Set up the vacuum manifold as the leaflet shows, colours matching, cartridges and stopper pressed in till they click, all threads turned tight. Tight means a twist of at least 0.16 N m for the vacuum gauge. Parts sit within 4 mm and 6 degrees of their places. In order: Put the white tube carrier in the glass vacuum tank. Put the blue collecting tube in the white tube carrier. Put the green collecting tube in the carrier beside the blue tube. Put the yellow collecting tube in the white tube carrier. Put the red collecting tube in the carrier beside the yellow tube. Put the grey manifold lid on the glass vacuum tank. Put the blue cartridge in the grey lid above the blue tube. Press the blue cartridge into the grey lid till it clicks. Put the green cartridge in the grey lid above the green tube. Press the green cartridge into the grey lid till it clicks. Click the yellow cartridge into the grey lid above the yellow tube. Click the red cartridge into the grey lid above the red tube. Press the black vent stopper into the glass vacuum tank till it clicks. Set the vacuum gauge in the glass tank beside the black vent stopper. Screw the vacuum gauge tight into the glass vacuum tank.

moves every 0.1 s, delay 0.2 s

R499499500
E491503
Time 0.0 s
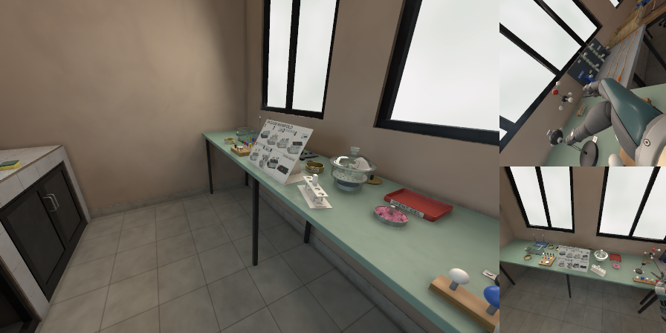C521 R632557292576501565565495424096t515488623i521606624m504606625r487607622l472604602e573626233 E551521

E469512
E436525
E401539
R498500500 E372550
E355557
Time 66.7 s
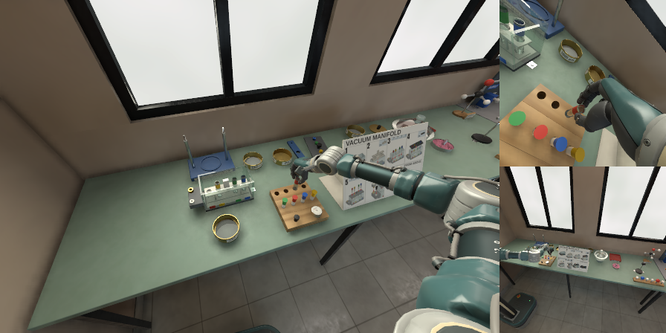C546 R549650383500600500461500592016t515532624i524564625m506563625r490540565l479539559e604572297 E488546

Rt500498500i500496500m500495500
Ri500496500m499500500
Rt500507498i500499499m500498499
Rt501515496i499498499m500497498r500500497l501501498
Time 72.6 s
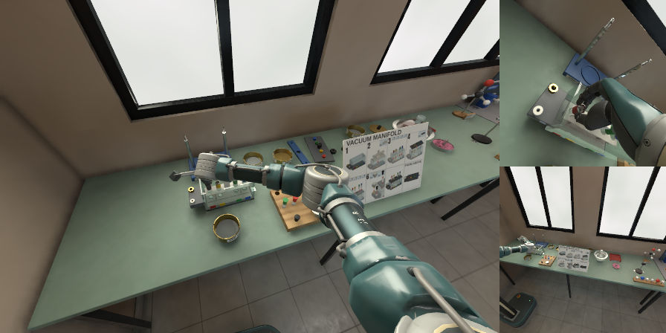C546 R457647373500600499470501595014t515532624i524562625m506561625r490543556l478542551e544588324 E488546

Rt500495500i500505500m500506500r500499501l500499501
Ri500505500r500499502
Ri500502500r500498506l501498505
Ri500501500m500504501r500499504l501499504
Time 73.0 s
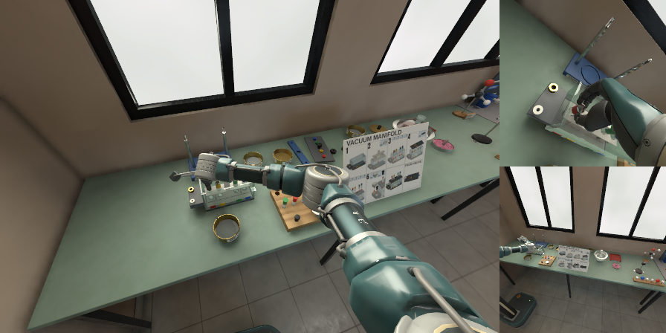C546 R457647373500600499470501595021t515529624i524566625m506564624r490543556l478541551e544588324 E488546

R499500500t500499500m500504501r500497504l501499506
Rm500505501r500499505
Rl500499504
R499494500m500506501l500500502
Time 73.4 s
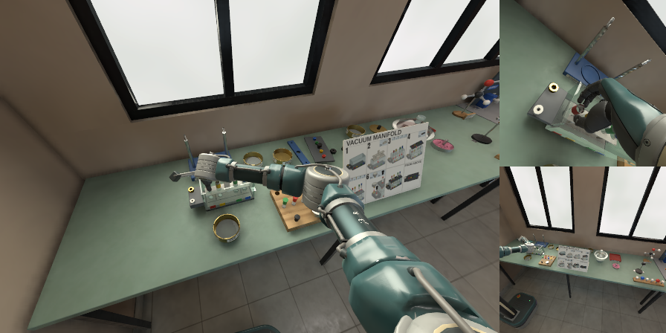C546 R457647373500600499470501595024t515527624i524567625m506565625r490540562l479540557e544588324 E488546

R499482500r500500502
R501468500499501500500t500498500i500502500m500507501r500500501
R505456497500502500500m500502500e509479507
R513451494500503500500t500494500i500505500m500503500e514476507
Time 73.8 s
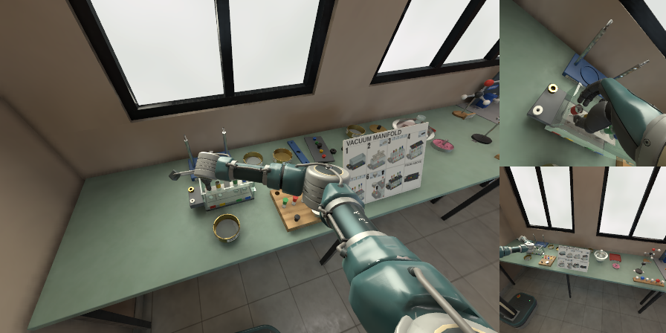C546 R457642373500600499470501595027t515526624i524567625m506570625r490540566l478539559e545586325 E488546

R522452492500506499500m500501500e520477505
R529457490500508499500i500504500
R532460489500509500500
R530466489500509500500
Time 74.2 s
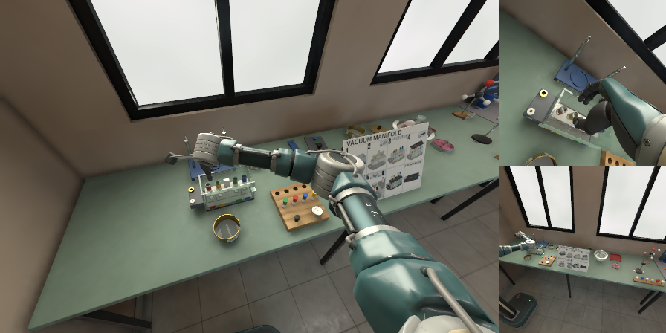C546 R464624371500600499476501597036t515521624i524572625m506573626r490540566l478539559e553577327 E488546

R523474492500507499500
R513484494500504499500
R505492497
hold
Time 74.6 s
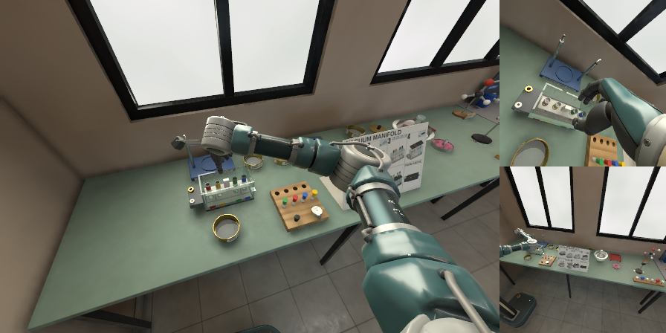C546 R475611368500600500487500599038t515520624i524574625m506573626r490540566l478539559e560573326 E488546

hold
hold
B500499501
B501495503
B502490508
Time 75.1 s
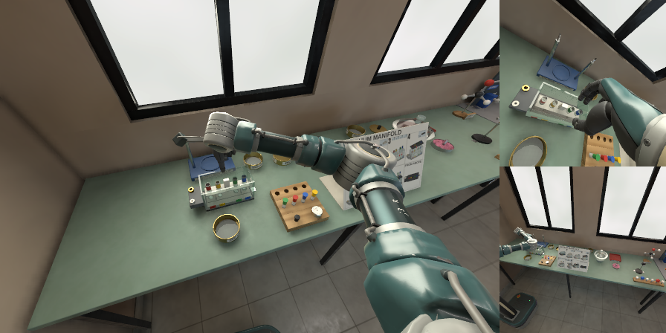C546 R476610368500600500488500599038t515520624i524574625m506573626r490540566l478539559e561573326 E488546

B503483513
B504477518
B505471521
B507466525
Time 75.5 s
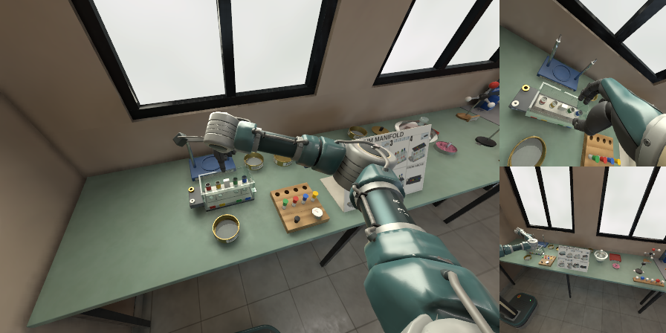C546 R476610368500600500488500599038t515520624i524574625m506573626r490540566l478539559e562573327 E488546

B508462529
B509458533
B509454536
B510450539
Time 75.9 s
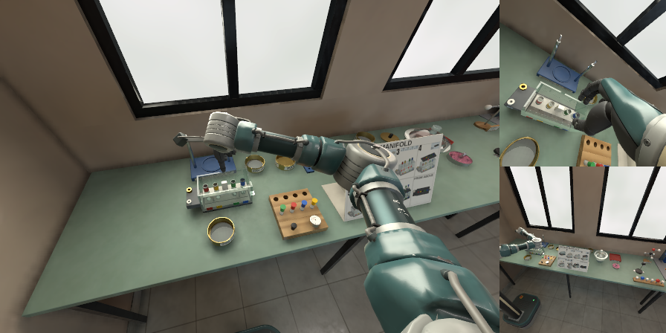C546 R476610368500600500488500599038t515520624i524574625m506573626r490540566l478539559e562573328 E488546

B511447541
B512444543
B513442544
B513441545
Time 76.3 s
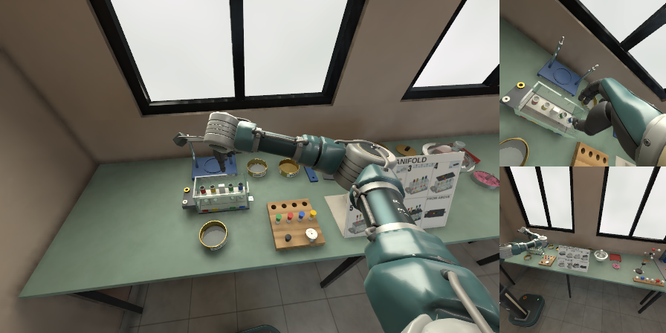C546 R476610368500600500488500599038t515520624i524574625m506573626r490540566l478539559e562573329 E488546

B513441546
B513442546
B513442545
B512443544
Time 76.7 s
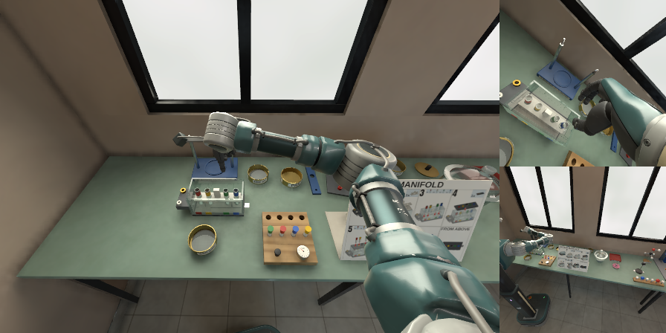C546 R476610368500600500488500599038t515520624i524574625m506573626r490540566l478539559e561573328 E488546

B511445543
B511448541
B510450538
B510453535
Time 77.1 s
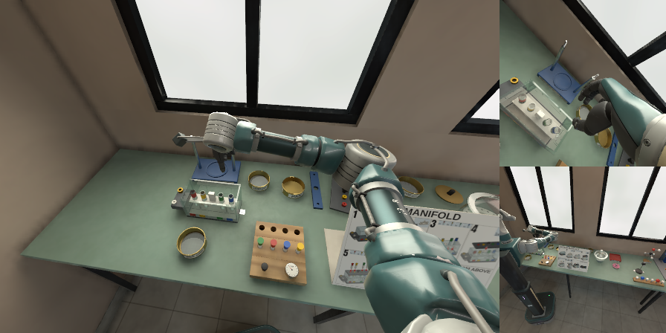C546 R476610368500600500488500599038t515520624i524574625m506573626r490540566l478539559e561573328 E488546

B509458533
B508463529
B506468525
B505472521
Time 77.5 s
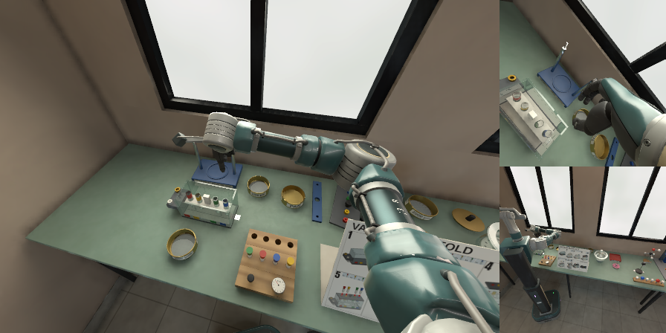C546 R475610368500600500488500599038t515520624i524574625m506573626r490540566l478539559e560573327 E488546

B504478517
B503484513
B502490508
hold
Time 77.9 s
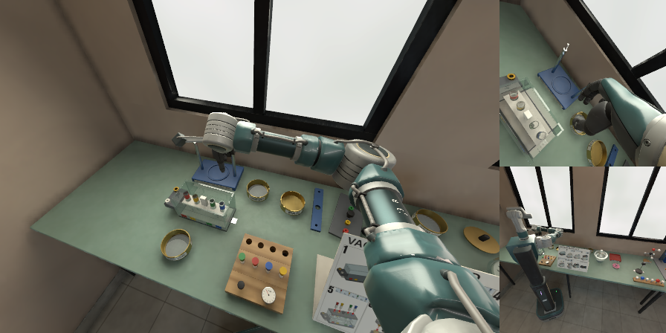C546 R475610367500600500488500599038t515520624i524574625m506573626r490540566l478539559e560573327 E488546

hold
hold
R514502496500497500500
R530505494500494500500
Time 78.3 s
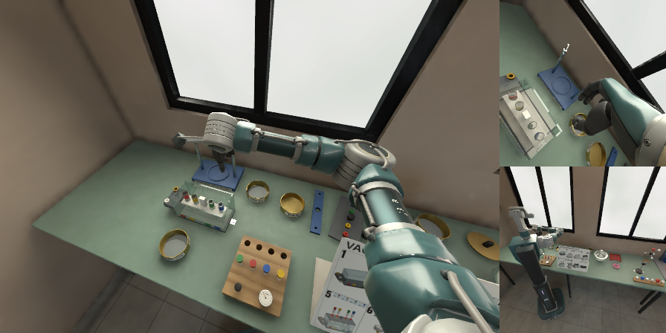C546 R476610367500600500488500599038t515520624i524574625m506573626r490540566l478539559e560573326 E488546

R546507492500491500500
R553508490500489500500
R556509489500488500500e560495467
R556509489500487501500e558492462
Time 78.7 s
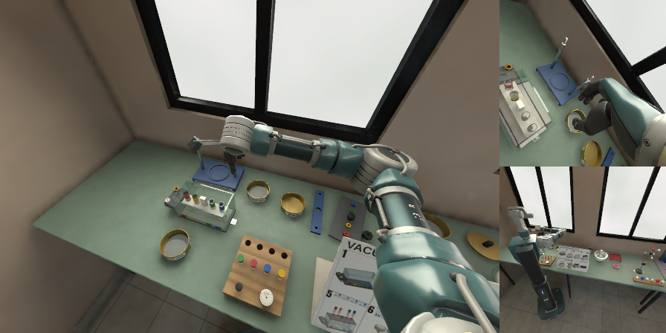C546 R489612366500600500479500598038t515520624i524574625m506573626r490540566l478539559e579574319 E488546

R556509489500487501500e554490458
R557509489500488500500e549490455
R557509489500488500500e545484453
R556509489500488500500
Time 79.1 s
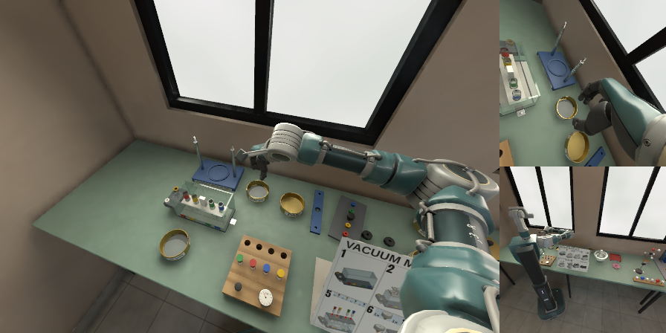C546 R512616362500600500461500592038t515520624i524574625m506573626r490540566l478539559e601570302 E488546

R557508490501488500500
R557509490501488500500
R557509490500488500500
R557509490500488500500
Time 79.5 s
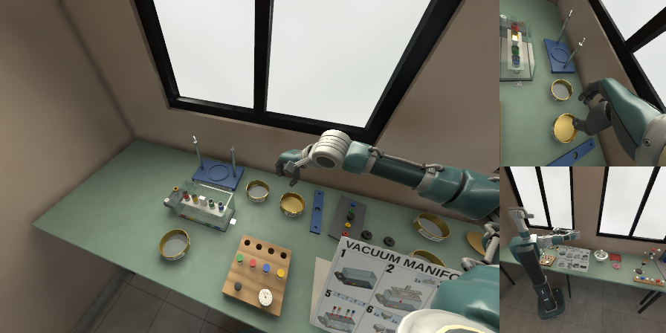C546 R536620358500600500446500584038t515520624i524574625m506573626r490540566l478539559e615563283 E488546

R557510490500488500500
R557511490501488500500
R556512490501488500500
R555514490500488500500
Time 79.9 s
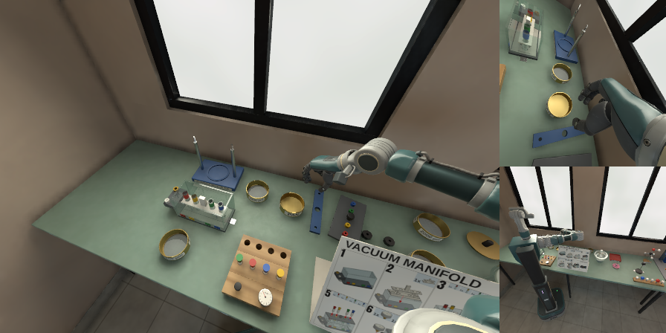C546 R559625355500600500433500574038t515520624i524574625m506573626r490540566l478539559e620556269 E488546

R554517489500488499500
R553519490500488499500
R549526490500488499500
R542531492501490500500
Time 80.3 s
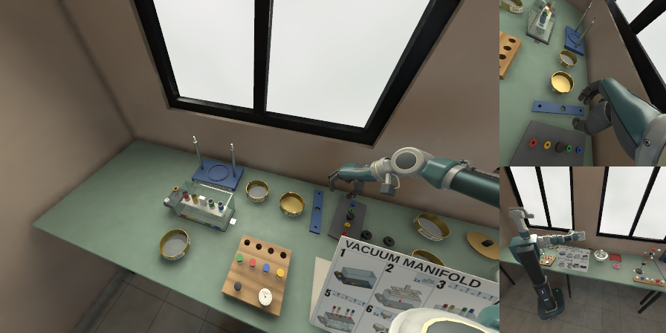C546 R582631351500600500422500562038t515520624i524574625m506573626r490540566l478539559e621553264 E488546

R526531494501494500500
R511526497500497499500
R501515498
hold
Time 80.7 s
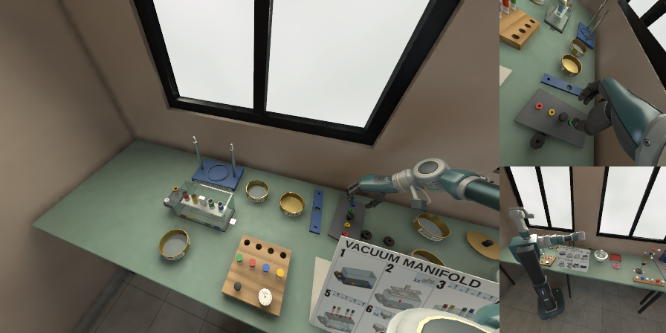C546 R597644348499600500415499553038t515520624i524574625m506573626r490540566l478539559e620556267 E488546

R499499499
hold
hold
hold
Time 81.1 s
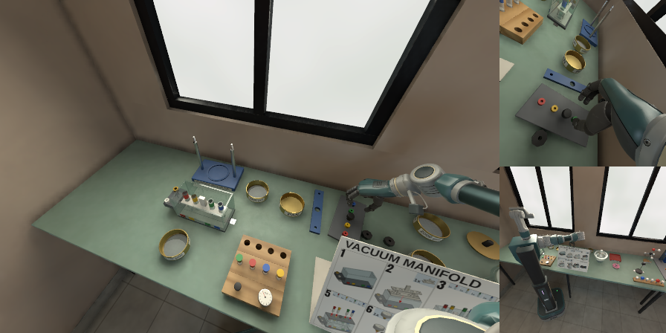C546 R597646348500600500415500552038t515520624i524574625m506573626r490540566l478539559e620557268 E488546

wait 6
R499498500
hold
hold
hold
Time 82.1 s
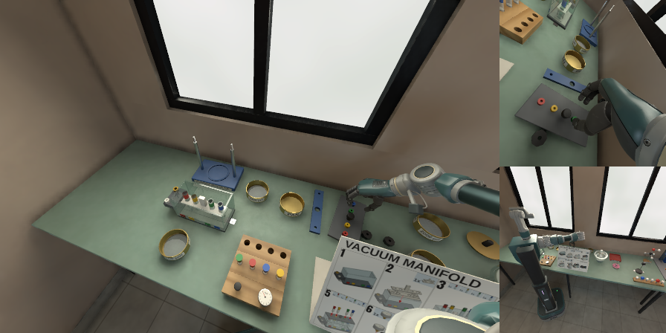C546 R597646349500600500415500552038t515520624i524574625m506573626r490540566l478539559e620557268 E488546

R498511498
R498523498501499500500
R498531498
R499531498500499500500t500503500i500498500m500497500
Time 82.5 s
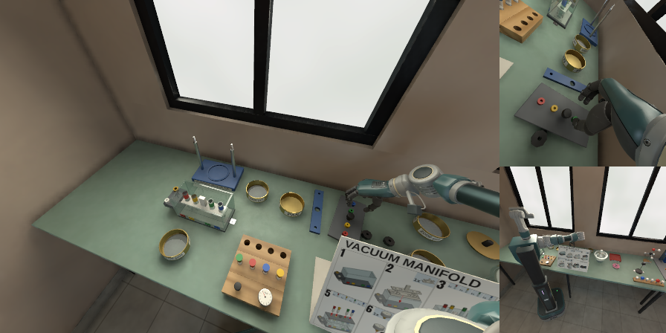C546 R597651349500600500414500552038t515520624i524574625m506573626r490540566l478539559e620558270 E488546

R498527498t500504500i500496500m500496500
R499520498t500507500i500494500m500493499
R499511498t500511500i500489501m500490500
R499504499i500490500m500495500
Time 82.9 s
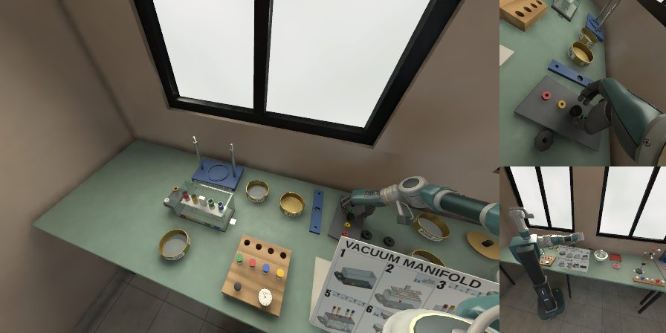C546 R597662348500600500414500551030t515524624i524570625m506569625r490540566l478539559e618563274 E488546

R499500499t500504500i500495500m500495500
Rt500504499i499497499m500497499
Rt502515495i499492497m500492497r500501498l501500498
Rt503525491i498487496m499489495r500500497
Rt503528489i498486495m499487494l501500497
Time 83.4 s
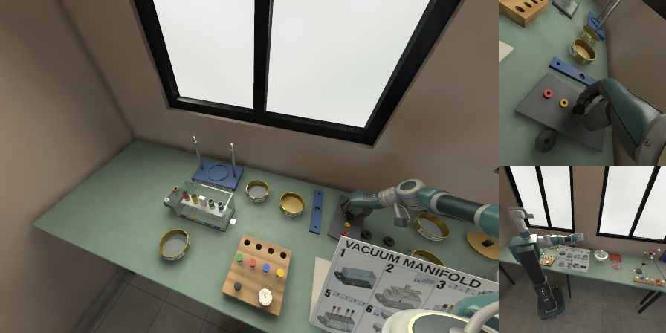C546 R597663348500600500414500551019t515529625i524564626m506563625r490540566l479539559e618564274 E488546

Ri497485495m499487494r500500497
Rr500500497l500500498
Rr500500497l500500498
R499497499i498484495r500500497l500500498
R499486499
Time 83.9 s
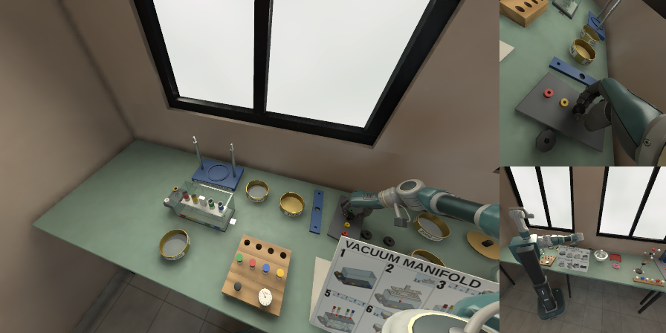C546 R597663348500600500414500551017t515531624i524564625m505562625r490540561l479540556e618564274 E488546

R497472499r500501497l500501498
R488460500501502500500
R477455501500503501500t503525491m500488495l500501498
R465457503500505501500t503524491i497485495r499501498l500501498
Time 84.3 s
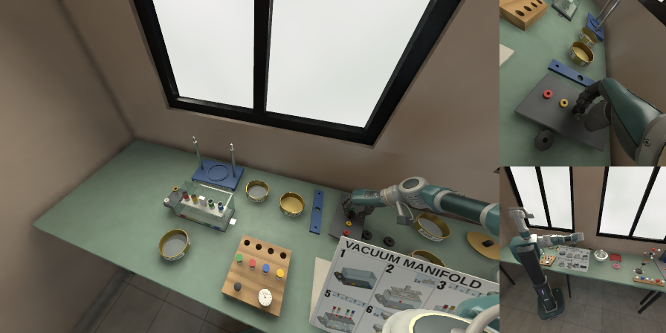C546 R596656348500600500414500551016t515531624i525563626m505562625r490540558l479540553e619560270 E488546

R457463504500507500500t503523491m500489495
R451469504500508500500t503523492i497486495l500501499
R450472504500509501500t503522492m500490496r500502499
R448474505499509501500i497487495
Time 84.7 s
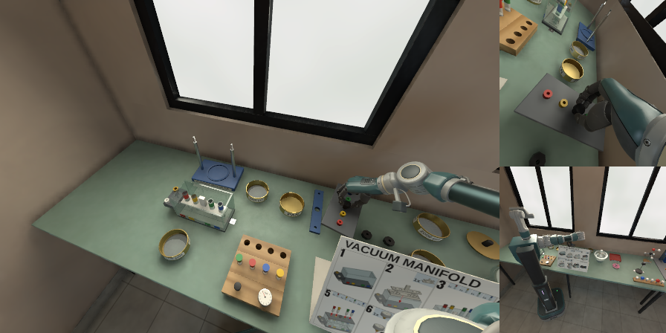C546 R582641350500600501418500558016t515531624i524563626m506562625r490541556l478541551e621555267 E488546

R447476505499509501500t502521492
R446478504500509501500
R446479504500509500500t502523491i498485495
R446479504500510500500t503526490i498484495m500488495e492509525
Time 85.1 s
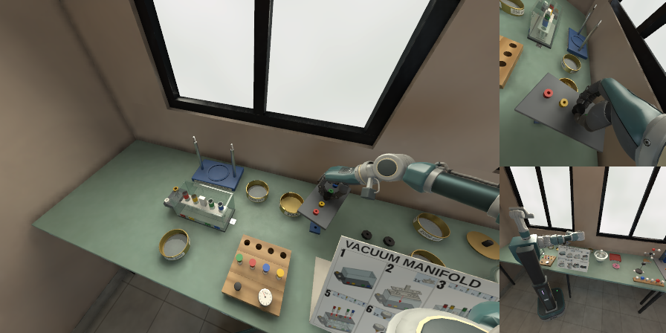C546 R561631352499600500426500567017t515531624i523564626m506562625r490543556l478542551e620557271 E488546

R446479505500510500500t503527490e488508530
R447479505500509500500i497484494
R447481504499509500500t503526490
R446481504499509501500t503525491i497485495m500489495
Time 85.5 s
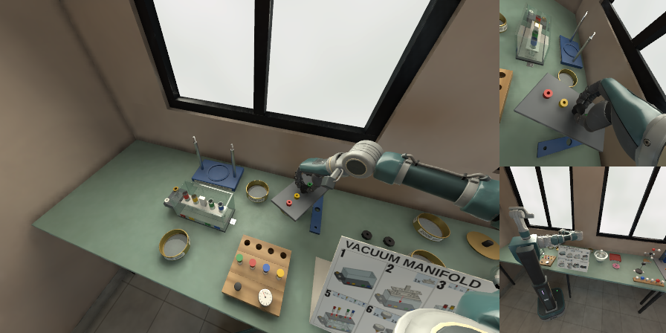C546 R540623354500600501435499576016t515531624i524563626m506562625r490543556l478542551e615562282 E488546

R446481504500509501500t503524491i498486495
R446481504500509500500t502523491
R446482504500510500500t502523492m500490496e463507543
R445484504500510500500t502522492e457505543
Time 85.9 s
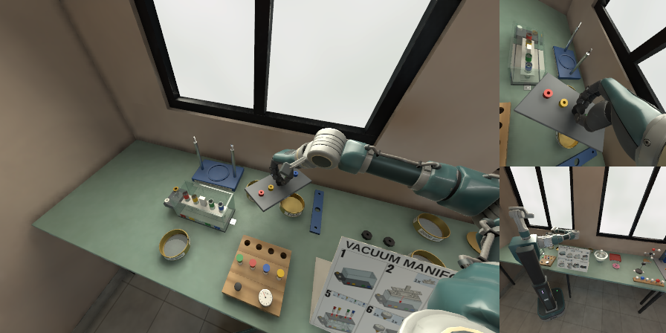C546 R519615356499600500446499584017t515531624i524563626m506562625r490543556l478542551e604567299 E488546

R445487504500509500500e452503541
R444490504500509500500
R445495504500510500500i497487496
R448506504500509500500
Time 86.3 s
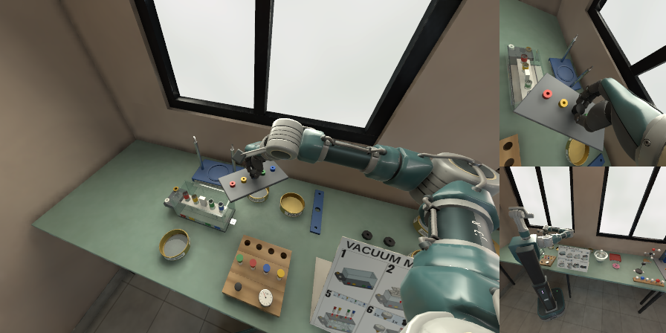C546 R497609358499600500458500591017t515531624i525563626m507562625r490543556l478542551e585569316 E488546

R454516503500508499500
R470522502t502521493
R486521500501502500500
R497513499
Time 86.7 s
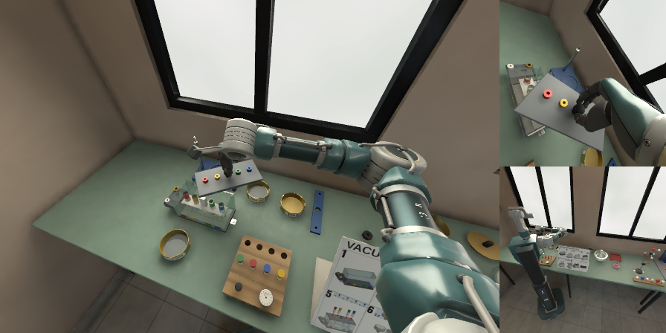C546 R477613360500600500469500595017t515531624i524563626m507562625r490543556l478542551e567573324 E488546

hold
hold
R499499499500500500500
hold
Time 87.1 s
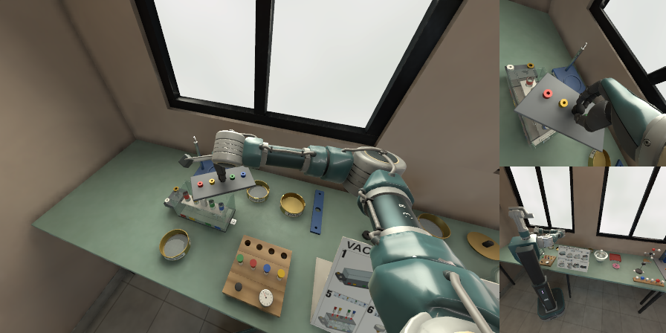C546 R475618361500600501470499595017t515530624i524563626m507562625r490543556l478542551e566575324 E488546

hold
R500499498
R500499498
hold
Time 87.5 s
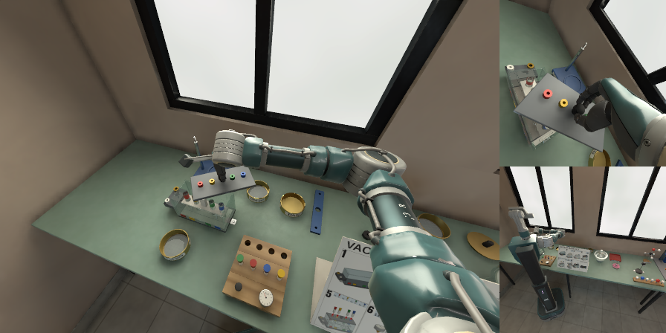C546 R475618361499600500470499595017t515530624i524563626m507562625r490543556l478542551e566575324 E488546

hold
hold
B499504497
B498512491
B497522482
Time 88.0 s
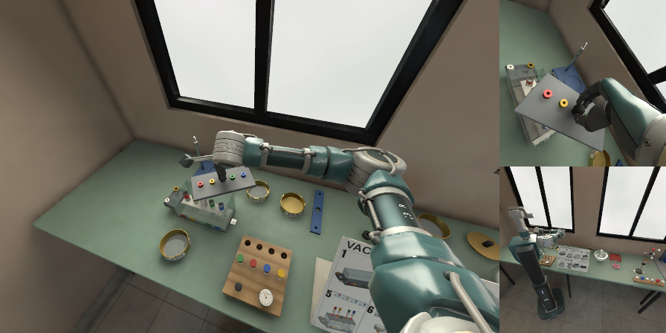C546 R475618361499600500470499595017t515530624i524563626m507562625r490543556l478542551e566575323 E488546

B496532475
B494541468
B493549463
B492555457
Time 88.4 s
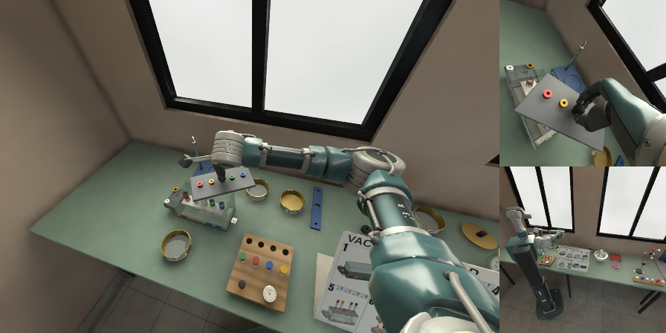C546 R475618360499600500470499595017t515530624i524563626m507562625r490543556l478542551e564575322 E488546

B492561452
B492565448
B492569446
B492571444
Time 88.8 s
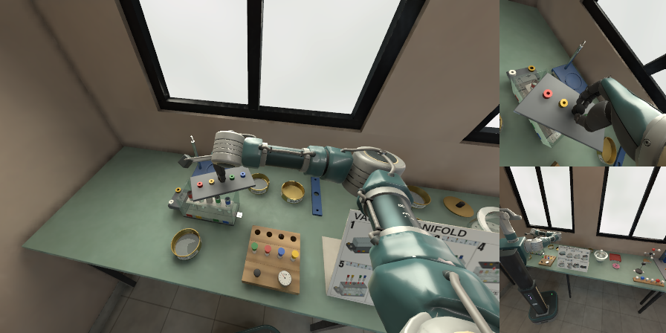C546 R475618361499600500470499595017t515530624i524563626m507562625r490543556l478542551e564575321 E488546

B492573443
B492573442
B491572444
B491569446
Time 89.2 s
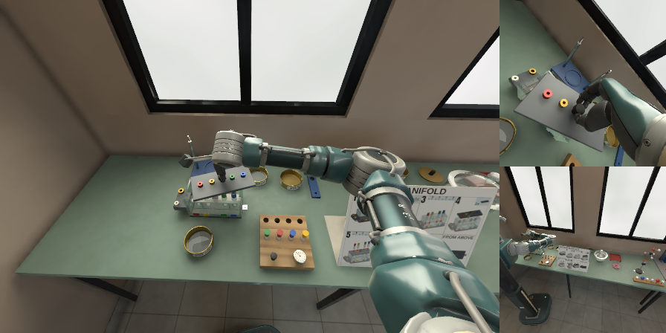C546 R475618361499600500470499595017t515530624i524563626m507562625r490543556l478542551e564576321 E488546

B492565449
B493560452
B493554457
B494546463
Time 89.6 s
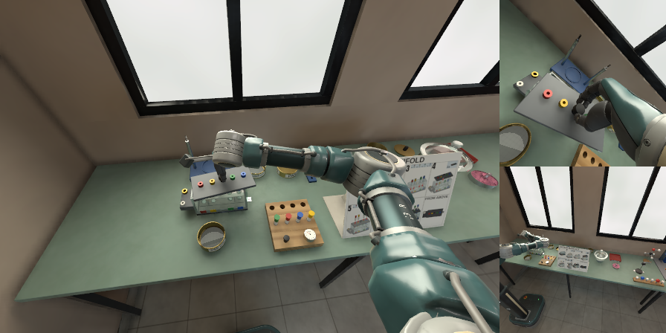C546 R476618361499600501470499595017t515530624i524563626m507562625r490543556l478542551e565576322 E488546

B494538470
B495530476
B496522483
B498512490
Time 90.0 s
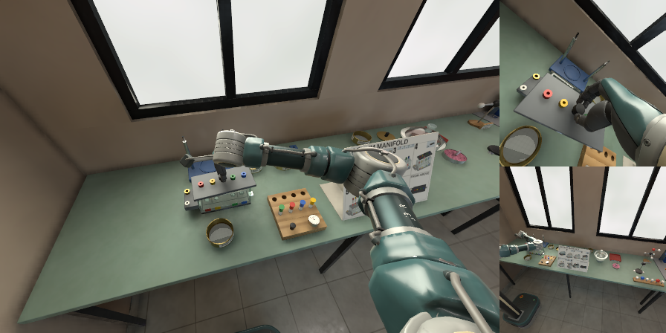C546 R476618361500600500470499595017t515530624i524563626m507562625r490543556l478542551e567576323 E488546

hold
hold
hold
hold
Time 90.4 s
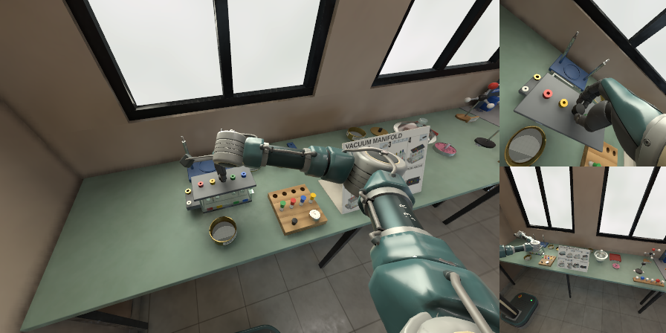C546 R476618361500600500470499595017t515530624i524563626m507562625r490543556l478542551e567576324 E488546

hold
hold
Rt503521493m499491496
hold
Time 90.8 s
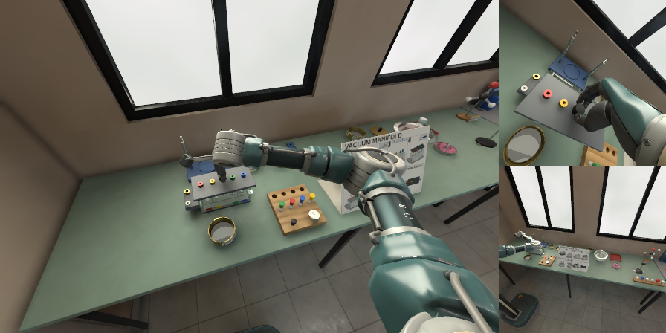C546 R475618361499600500470499595017t515530624i524563626m507562625r490543556l478542551e566575324 E488546

hold
R498488503
R496479509t503522492i498486495m500491496
R493482523501501500500
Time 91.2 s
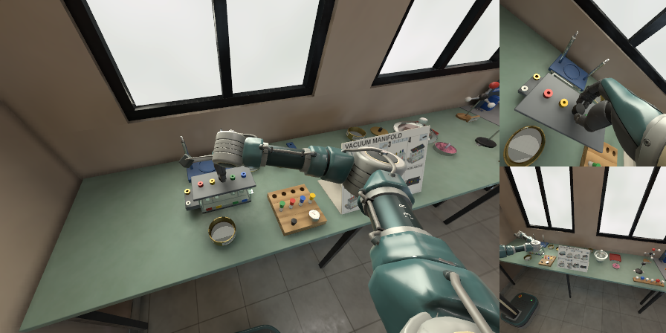C546 R475618361500600500470500595017t515530624i524563626m506561625r490543556l478542551e566575324 E488546

R491497533
R491518533500502500500t503524492i497485495m500490496
R494532524t503524491m500490495e488512500
R497535511e494514498
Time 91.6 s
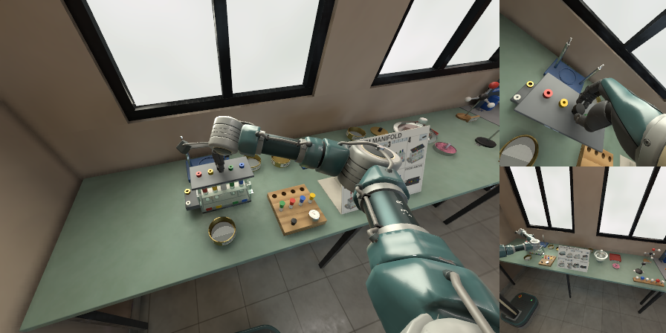C546 R473614371500600501471499596017t515530624i524563626m506561625r490543556l478542551e560574326 E488546

R499527502e499511497
R499514498501500500500t503523492m500490496
R500504498
R499499499
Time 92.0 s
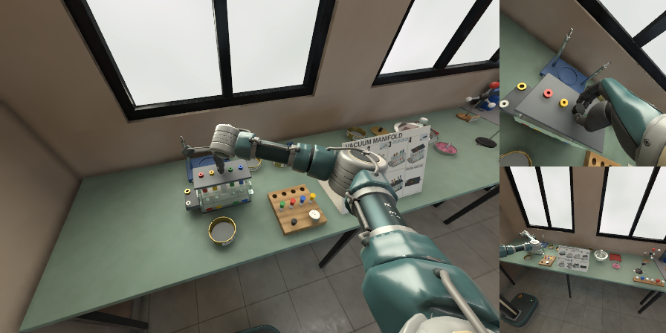C546 R472626376500600500472500596016t515530624i524563626m506561625r490543556l478542551e559578325 E488546

hold
Rt502522493i498486495m500491496
Rt502521493
hold
